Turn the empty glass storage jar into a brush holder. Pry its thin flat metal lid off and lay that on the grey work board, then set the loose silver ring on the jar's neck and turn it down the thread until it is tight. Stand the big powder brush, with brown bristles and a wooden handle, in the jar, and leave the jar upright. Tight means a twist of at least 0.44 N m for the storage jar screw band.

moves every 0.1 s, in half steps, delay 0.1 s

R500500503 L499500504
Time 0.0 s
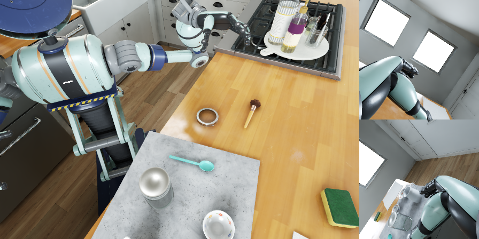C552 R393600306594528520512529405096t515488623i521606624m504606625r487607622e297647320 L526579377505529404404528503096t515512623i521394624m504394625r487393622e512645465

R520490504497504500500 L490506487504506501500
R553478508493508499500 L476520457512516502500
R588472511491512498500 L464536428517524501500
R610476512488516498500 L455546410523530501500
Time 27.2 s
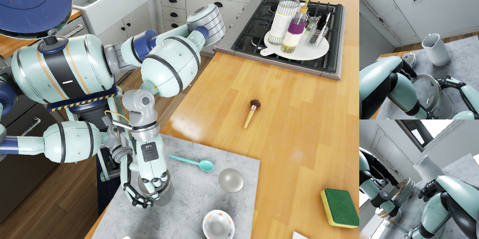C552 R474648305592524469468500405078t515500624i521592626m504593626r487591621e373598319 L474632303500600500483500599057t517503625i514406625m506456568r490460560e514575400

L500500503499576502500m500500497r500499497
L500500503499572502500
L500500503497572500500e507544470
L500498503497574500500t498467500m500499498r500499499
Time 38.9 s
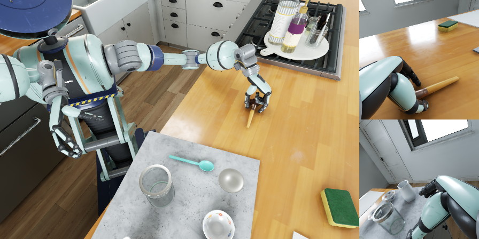C552 R431616331578557475468501405096t515488623i521602625m504606626r487607622e339560327 L567659386481592466413500550021t515478624i515428626m506457575r490460566e504655470

L498498512500488500500t500498500i500502500e507490501
L498500514500486500500t500496500i500505500
L500500513500488500500
L499498507500492500500t500496500i500505500
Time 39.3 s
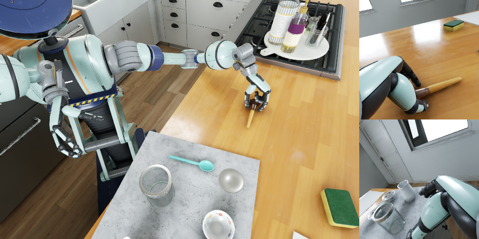C552 R431616331578557475468501405096t515488623i521603625m504606626r487607622e339560327 L568659388484592465410500543018t515477624i515430625m506457575r490460566e503655472

Lt500497500i500505500
Li500505500
Lt499497500i500505500
Lt500497500i501505500
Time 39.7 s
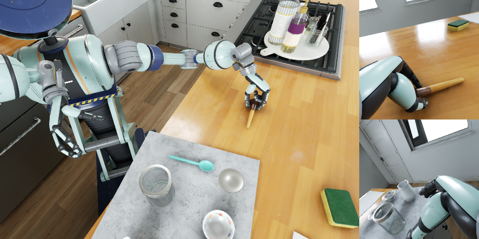C552 R431616331578557475468501405096t515488623i521603625m504606626r487607622e339560327 L568659389485592464408500540011t515473624i515436625m506457575r490460566e503656472

Lt500497500i501505500
Lt500497500i501505500
Li500504499
Lt501491497i501510496m500500497r500500498
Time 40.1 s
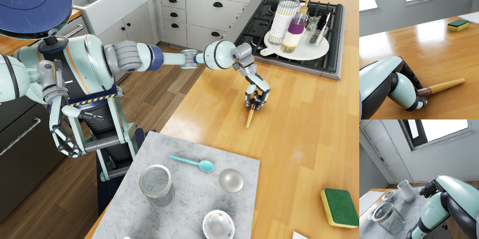C552 R431616331578557475468501405096t515488623i521603625m504606626r487607622e339560327 L568659389485592464408500540008t515471624i516440626m506457575r490460566e503656472

Lt501484495i502515494r500500497
L499496504t502483494i503515494m500500497
L498476506t502482495m500500497r500500497
L495454506t502483495i503515494m500500497r500500497
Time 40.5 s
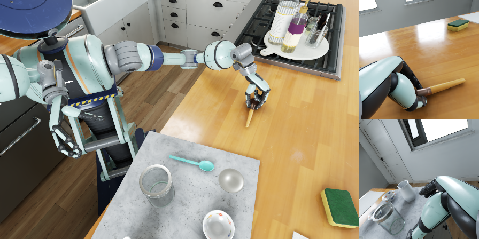C552 R431616331578557475468501405096t515488623i521603625m504606626r487607622e339560327 L568659389485592464408500540005t515470624i516442625m506457572r490460564e503656472

L485438496500508494500m500500497
L471432481499516489500i502516494m500500497r500500497
L457426464498528477500
L446422452497540469500m500500497r500499497
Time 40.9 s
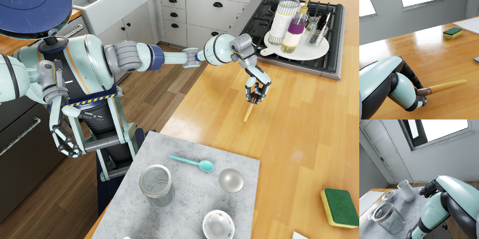C552 R431616331578557475468501405096t515488623i521603625m504606626r487607622e339560327 L564647387487593465411504545005t515469624i517442625m507456568r490460561e506653470

L440420444497546463500e531466479
L437420442497548463500m500500497r500499498e535460474
L435420443497548463500e537456471
L435422443496546465500t503484495m500499498r500499498e538452467
